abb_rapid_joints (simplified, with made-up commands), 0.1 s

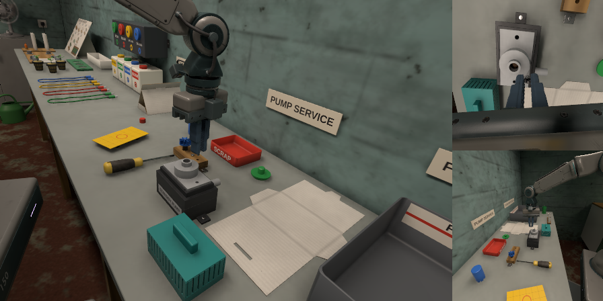R joints 2 18 3 98 -1 64 -118, 545 1 145, 0 0 -100, 88 48 0, 9. Torso joints 408. Base. Camera 403 -480 400, 35 82 -46, 93 -35 10
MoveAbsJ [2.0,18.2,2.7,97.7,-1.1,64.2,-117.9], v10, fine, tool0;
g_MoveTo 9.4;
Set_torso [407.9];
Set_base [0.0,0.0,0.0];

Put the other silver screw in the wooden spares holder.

MoveAbsJ [-2.3,21.2,4.2,95.7,-1.8,63.3,-111.9], v300, fine, tool0;
g_MoveTo 0.4;
Set_base [0.1,0.0,0.0];
